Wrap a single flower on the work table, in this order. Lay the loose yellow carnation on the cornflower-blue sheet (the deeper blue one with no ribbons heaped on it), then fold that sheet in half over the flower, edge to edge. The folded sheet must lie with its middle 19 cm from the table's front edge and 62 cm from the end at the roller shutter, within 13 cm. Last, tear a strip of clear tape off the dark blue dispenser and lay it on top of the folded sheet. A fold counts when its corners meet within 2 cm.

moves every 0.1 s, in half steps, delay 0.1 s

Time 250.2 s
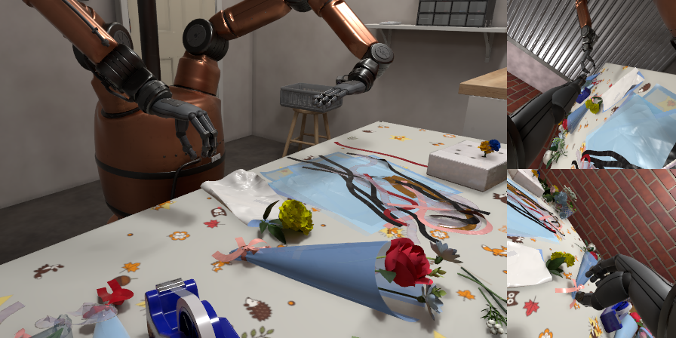C520 R475561435530594484584466457030t513518604i518560605m503561605r489561602e383476466 L548562503472591470562541567025t546413562i522380581m504371586r486378582e532486571

done
